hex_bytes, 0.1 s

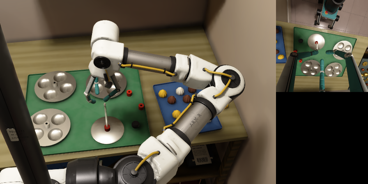R -132 950 779, -14 99 4, -96 -15 22, 32, tips 0 -22 200, 19 11 199, -19 11 199. Base. Camera 1164, 0 76 65, 100 -1 0

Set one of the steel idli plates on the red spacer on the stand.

8108DD8C182B7F67DBD0E800800800800800800800800800800800800
